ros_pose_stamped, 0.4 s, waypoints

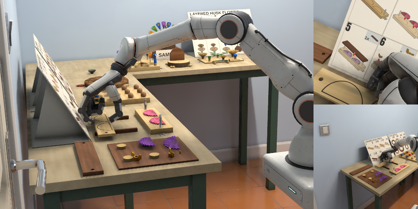R 674 -383 17, -1 27 -96, 100 -3 -1, 29, tips 23 31 158, 23 101 159, 9 62 105, -14 57 94, -30 55 84. Base. Camera 905 1393 562, -23 -94 -26, -97 24 -3
pose: {position: {x: 0.6740, y: -0.3828, z: 0.0167}, orientation: {x: -0.710, y: -0.691, z: -0.093, w: 0.099}}
gripper: {position: 0.0290}
thumb: {thumb_x: 0.0231, thumb_y: 0.0312, thumb_z: 0.1577}
index: {index_x: 0.0231, index_y: 0.1014, index_z: 0.1590}
middle: {middle_x: 0.0090, middle_y: 0.0616, middle_z: 0.1055}
ring: {ring_x: -0.0138, ring_y: 0.0574, ring_z: 0.0939}
little: {little_x: -0.0302, little_y: 0.0554, little_z: 0.0842}
base: {forward: 0.0000, left: 0.0000, turn_left: 0.000}

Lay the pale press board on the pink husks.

pose: {position: {x: 0.6739, y: -0.3829, z: 0.0168}, orientation: {x: -0.710, y: -0.691, z: -0.093, w: 0.099}}
gripper: {position: 0.0141}
thumb: {thumb_x: 0.0228, thumb_y: 0.0389, thumb_z: 0.1572}
index: {index_x: 0.0242, index_y: 0.0934, index_z: 0.1554}
middle: {middle_x: 0.0090, middle_y: 0.0611, middle_z: 0.1020}
ring: {ring_x: -0.0138, ring_y: 0.0574, ring_z: 0.0909}
little: {little_x: -0.0297, little_y: 0.0554, little_z: 0.0817}
